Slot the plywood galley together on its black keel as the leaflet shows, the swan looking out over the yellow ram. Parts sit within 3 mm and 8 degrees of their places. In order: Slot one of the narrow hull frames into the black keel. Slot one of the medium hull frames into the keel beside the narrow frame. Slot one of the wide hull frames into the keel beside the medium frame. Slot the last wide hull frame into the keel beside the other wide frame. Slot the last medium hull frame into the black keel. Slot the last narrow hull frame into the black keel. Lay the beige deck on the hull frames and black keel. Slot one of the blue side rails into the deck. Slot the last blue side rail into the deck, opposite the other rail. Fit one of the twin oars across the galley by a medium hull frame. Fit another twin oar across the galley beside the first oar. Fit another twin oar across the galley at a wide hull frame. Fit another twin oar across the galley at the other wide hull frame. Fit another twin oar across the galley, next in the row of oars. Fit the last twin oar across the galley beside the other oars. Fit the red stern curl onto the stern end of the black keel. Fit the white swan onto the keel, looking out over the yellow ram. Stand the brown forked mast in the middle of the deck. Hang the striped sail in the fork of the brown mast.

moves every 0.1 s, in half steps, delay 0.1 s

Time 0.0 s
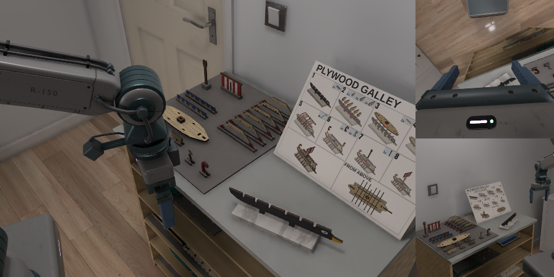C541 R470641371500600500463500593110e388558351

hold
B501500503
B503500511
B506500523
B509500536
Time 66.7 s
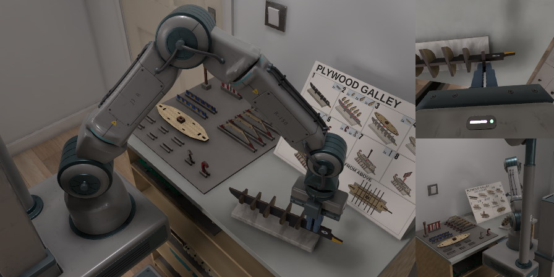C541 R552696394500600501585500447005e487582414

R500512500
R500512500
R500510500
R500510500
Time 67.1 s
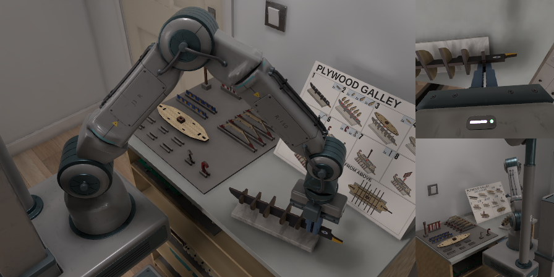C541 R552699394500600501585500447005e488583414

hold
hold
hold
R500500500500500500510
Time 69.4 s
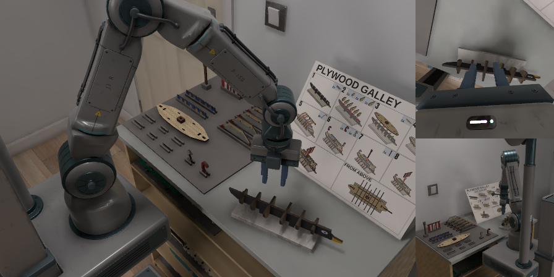C541 R528686426501600500598499478034e463567423

R436508590502472501500
R436508590501472503500
R436508590499472502500
R438508591500472500500
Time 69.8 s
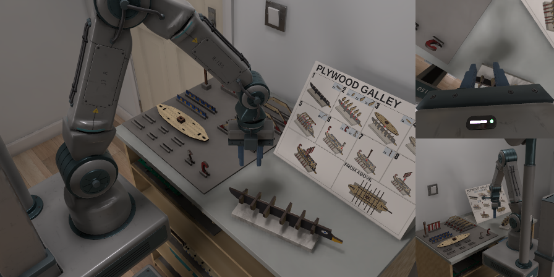C541 R515688445500600500600500498034e456565427

R436506590500470500500
R436506590500472500500
R438506591500472500500
R438508591502472501500
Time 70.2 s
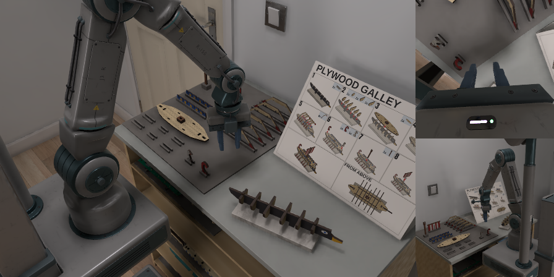C541 R502689464501600500598499519034e451565432

R437508588501472503500
R437508588499472502500
R436508590500470500500
R436508590500472500500e495510533
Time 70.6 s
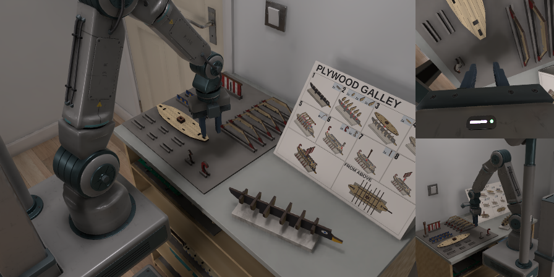C541 R489691482500600500592500539034e449566439

R436506590500472500500
R439508589500472500500
R438512591502472501500
R438518587502474501500
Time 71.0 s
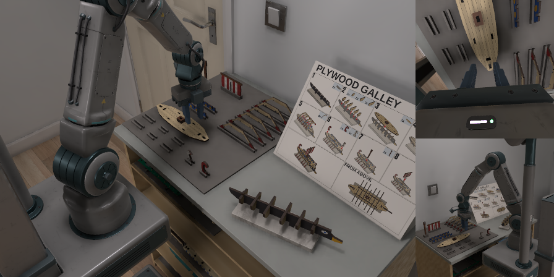C541 R476693501500600499583500556034e447569448

R447526575500478500500
R457534560500486500500
R476534537
R489528515502498501500
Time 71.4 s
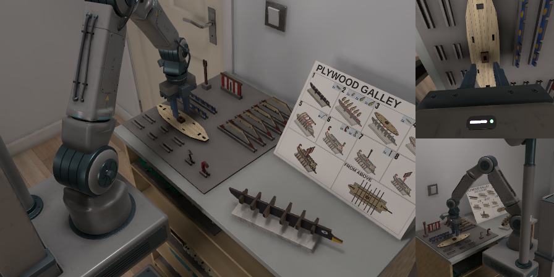C541 R467699513500600499576500565034e447575458

R497518501
hold
hold
hold
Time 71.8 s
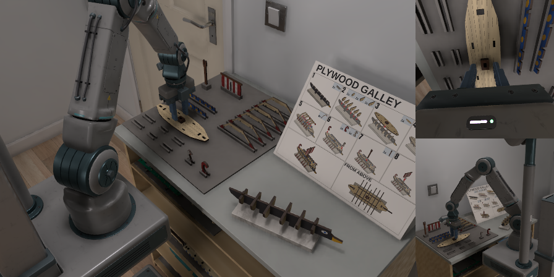C541 R466701514500600500576500565034e447576459

R502508501
R502518501
R502522501
R501520498
hold
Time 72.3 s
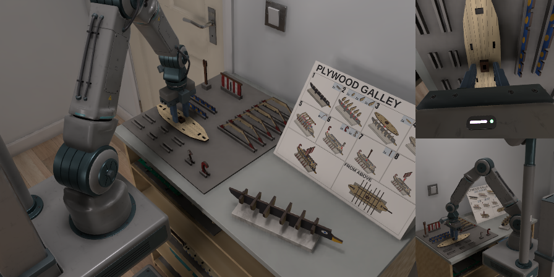C541 R467704514500600500576500565034e448578461

R500504500
hold
R500500500500500500466
hold
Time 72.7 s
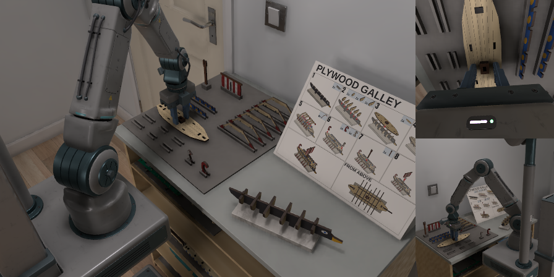C541 R466705514500600500576500565029e448578462

hold
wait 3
R500490500
R502478496
R513464479
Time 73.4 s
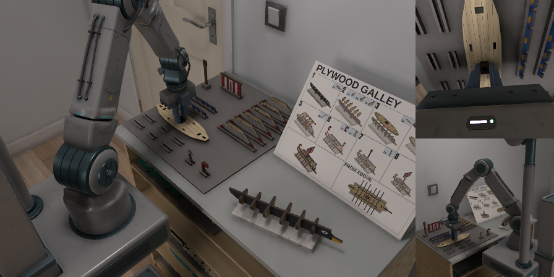C541 R467704514500600500576500565017e448577461

R526460459500498500500
R544462432500496500500
R556472413500492500500
R563480403500492500500
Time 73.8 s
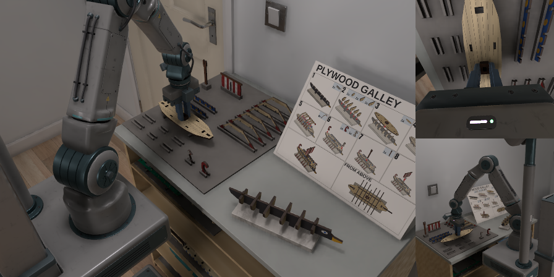C541 R473697504500600500574500567017e449571449

R562484400498492499500
R562486400498492499500
R563486403498490499500
R563486401499490502500
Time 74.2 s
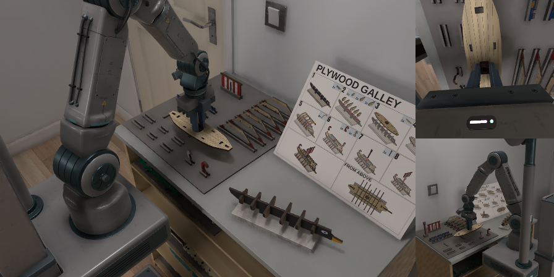C541 R486694483500600500570500571017e451567438

R563486401499492502500
R562486400500492500500
R561486402498492499500
R561486402498492499500e514496456
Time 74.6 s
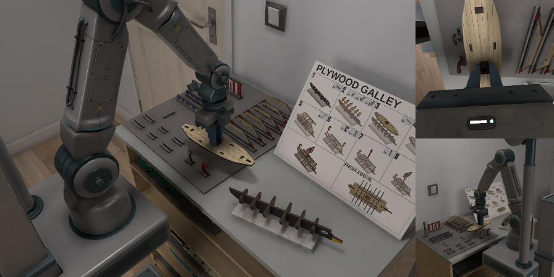C541 R499691463500600501565500576017e453565428

R563486401498492499500
R563486401500492500500
R563486403500490500500
R563486401498490499500
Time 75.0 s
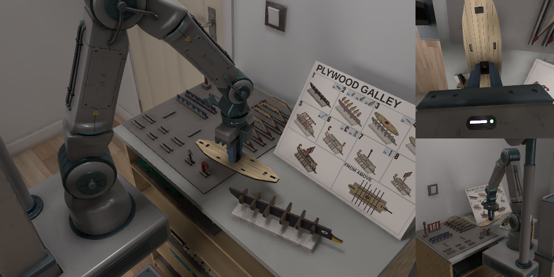C541 R512688443499600500561500580017e457565420

R563488401498492499500
R563490401500492500500
R562494404500492500500
R555506410500494500500
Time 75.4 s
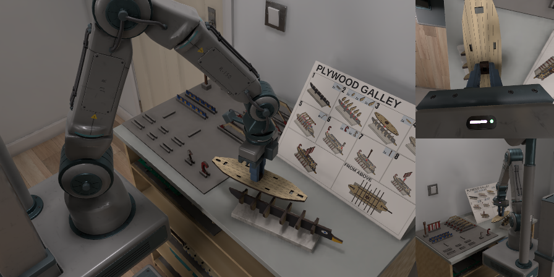C541 R525686422499600501555500583017e463566414

R547516424498496499500
R528526453
R512528481
R503520497
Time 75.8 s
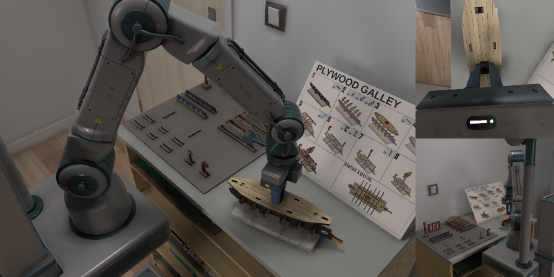C541 R533690409499600500553500585017e470570411

hold
hold
hold
hold
R499502502
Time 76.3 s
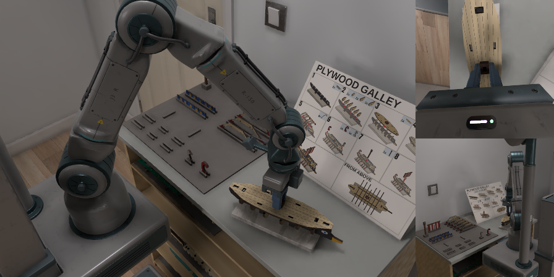C541 R533691409500600500553500585017e471570411

R498506504500498500500
R498508504
R499508502
R500508500
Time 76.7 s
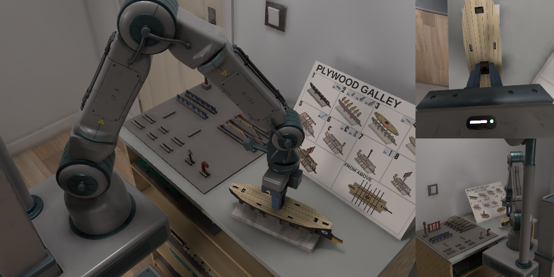C541 R533693410500600500552500585017e472571411

R500508500
R500506500
hold
hold
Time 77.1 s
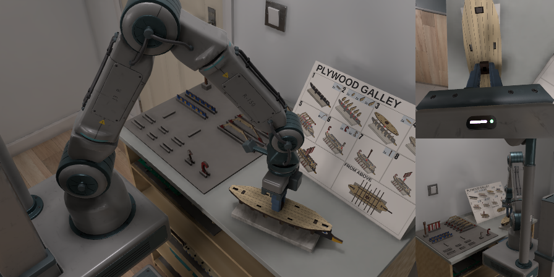C541 R533694410500600500552500585017e473571411

hold
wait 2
R500500500500500500510
R500500500500500500509
hold
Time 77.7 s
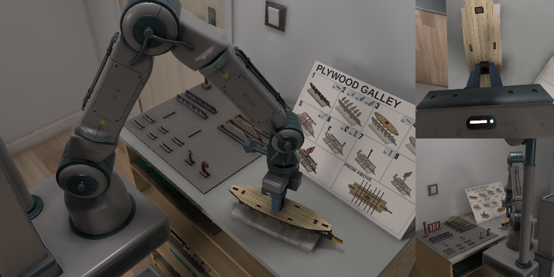C541 R533694410500600500552500585026e473571411

hold
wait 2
R498484499
R497468503500500500494
R490462520
